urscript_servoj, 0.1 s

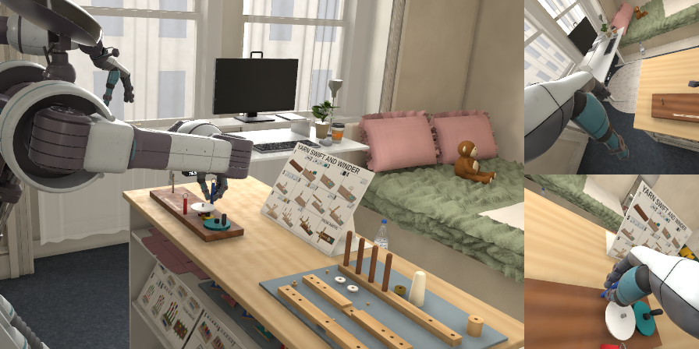R joints 100 -6 -95 81 43 -100 108, 688 273 83, 2 -5 -100, 93 -38 3, 2, tips 21 47 153, 34 69 154, 9 70 155. L joints 71 119 -40 130 80 -67 61, 453 576 382, 0 0 -100, -82 -57 0, 119, tips 21 14 152, 30 -130 154, 6 -130 154. Torso joints 486. Base. Camera -233 -1396 755, 54 79 -29, 84 -54 7
servoj([1.7509, -0.0974, -1.6589, 1.4202, 0.7495, -1.7412, 1.8877]) # right
rq_move(252) # right
set_thumb([0.021, 0.047, 0.153]) # right
set_index([0.034, 0.069, 0.154]) # right
set_middle([0.009, 0.070, 0.155]) # right
servoj([1.2358, 2.0733, -0.6945, 2.2702, 1.4029, -1.1666, 1.0693]) # left
rq_move(0) # left
set_thumb([0.021, 0.014, 0.152]) # left
set_index([0.030, -0.130, 0.154]) # left
set_middle([0.006, -0.130, 0.154]) # left
set_torso([0.486])
set_base([0.000, 0.000, 0.0000])

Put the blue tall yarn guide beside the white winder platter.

servoj([1.7323, -0.0966, -1.6430, 1.4198, 0.7245, -1.7507, 1.8764]) # right
rq_move(254) # right
set_thumb([0.021, 0.053, 0.152]) # right
set_index([0.034, 0.066, 0.154]) # right
set_middle([0.008, 0.067, 0.153]) # right
servoj([1.2373, 2.0746, -0.6936, 2.2701, 1.4046, -1.1666, 1.0683]) # left
